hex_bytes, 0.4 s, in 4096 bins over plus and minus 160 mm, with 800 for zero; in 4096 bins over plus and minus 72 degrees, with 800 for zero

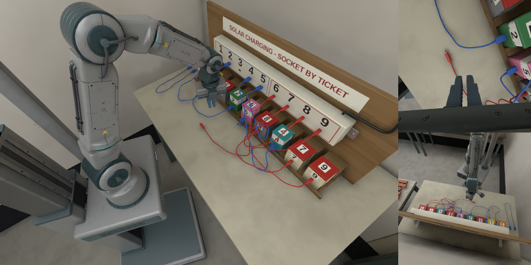R -13 620 601, -1 100 9, 98 -1 20, 7. Base. Camera 784, -8 80 59, 99 10 0

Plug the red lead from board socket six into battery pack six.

8AA5EAB8F82B7FD64EEC7800800800
